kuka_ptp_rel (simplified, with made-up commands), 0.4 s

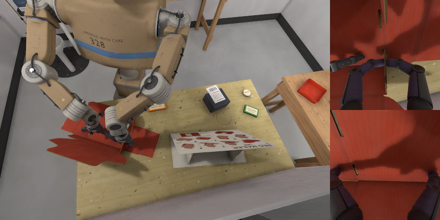R joints 71 -3 -99 59 -68 -24 67, 437 -70 -4, 21 -2 -98, 13 99 1, 126, tips 0 -102 126, 0 103 128. L joints 86 -2 -118 61 -60 4 57, 455 98 32, 9 -2 -100, 16 99 0, 0, tips 0 8 128, 0 -7 130. Torso joints 547. Base. Camera 595 296 889, -40 -2 -91, -16 99 5

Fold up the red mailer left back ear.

R: PTP_REL {A1 -0.01, A2 -0.15, A3 -0.04, A4 -0.56, A5 0.14, A6 0.27, A7 -0.37}
L: PTP_REL {A1 -3.66, A2 -1.41, A3 -1.57, A4 -4.62, A5 2.09, A6 0.40, A7 -2.04}
